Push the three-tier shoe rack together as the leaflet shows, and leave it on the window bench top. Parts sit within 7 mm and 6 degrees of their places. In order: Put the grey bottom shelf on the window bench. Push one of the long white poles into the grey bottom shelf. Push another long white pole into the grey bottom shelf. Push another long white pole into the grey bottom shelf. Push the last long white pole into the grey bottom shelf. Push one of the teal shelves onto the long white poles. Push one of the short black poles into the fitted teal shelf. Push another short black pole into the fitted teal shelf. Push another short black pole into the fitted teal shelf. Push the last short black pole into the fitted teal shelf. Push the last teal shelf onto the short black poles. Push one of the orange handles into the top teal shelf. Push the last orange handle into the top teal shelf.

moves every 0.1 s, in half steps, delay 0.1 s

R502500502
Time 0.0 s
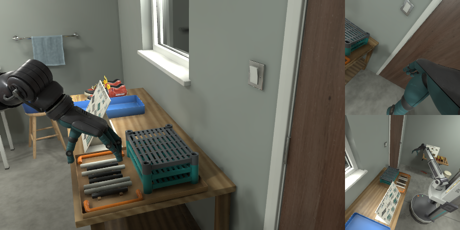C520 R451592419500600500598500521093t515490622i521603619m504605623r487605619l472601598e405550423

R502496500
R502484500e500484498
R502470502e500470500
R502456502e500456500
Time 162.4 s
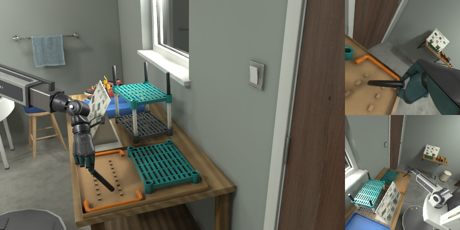C520 R421650506500600500533500406001t515534622i515566623m506534580r492530572l483531564e386595541

R502472500
hold
hold
hold
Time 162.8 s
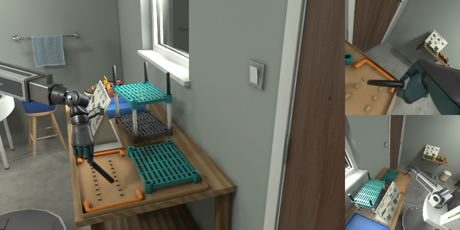C520 R421643506500600500533501406001t515534622i515566623m506534580r492530572l483531564e386589541

hold
hold
R506494518496496504500t501507498i501494499m500499498r500500498l501500499
R510484538492492510500t501508498i501493499m501499497r500499496l501500498
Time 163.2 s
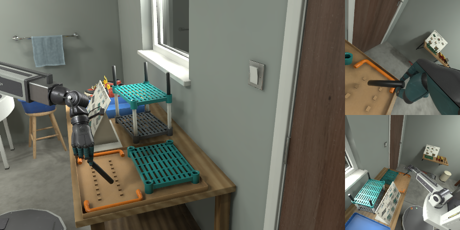C520 R421643506500600500533500406001t515534622i515566623m506534580r492530572l483531564e386589541

R517472564486484516500i501492499m501499496l501500497
R525462588482478524500m500499496r500499496l501500497
R529454606478472528500m500499496r500500497
R531452612476470530500
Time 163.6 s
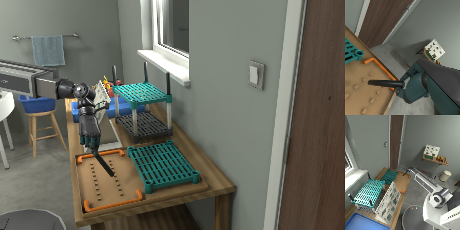C520 R424637518489599490543496410000t515534622i515565623m507533576r492529569l483531561e391586554

R529452614476472530500t501509497i501494499r499500497l501500499
R529452614476472528500
R529452614478472526500
R529452614482474524500
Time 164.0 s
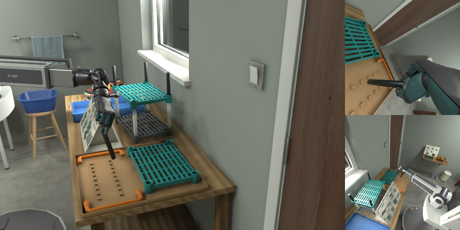C520 R428628539474592471560492421000t515534622i515565623m507532573r492529567l483531560e398580579

R527452614484476522500
R525452610486478518500
R525454608488478516500
R525454610490478516500
